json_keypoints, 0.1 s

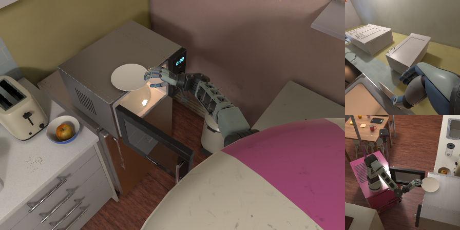R 817 243 262, 14 90 -40, 0 41 91, 38, tips 13 14 104, 17 64 105, 3 64 105, -11 65 102, -23 67 91. Camera -19 220 1117, 60 -6 -79, -8 -100 1
{"arm": {"points": [800.5, 134.2, 310.1, 817.3, 231.0, 235.5, 817.5, 254.5, 288.4], "thumb": [13.0, 13.9, 104.0], "index": [17.2, 64.5, 105.4], "middle": [3.1, 64.3, 105.5], "ring": [-10.7, 64.7, 102.1], "little": [-22.8, 66.7, 91.4]}}

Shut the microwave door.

{"arm": {"points": [806.7, 158.2, 326.8, 824.4, 246.4, 242.2, 828.5, 274.8, 292.6], "thumb": [12.9, 13.3, 104.4], "index": [17.1, 64.3, 105.3], "middle": [3.2, 64.1, 105.2], "ring": [-10.7, 64.9, 102.2], "little": [-22.7, 66.8, 91.4]}}
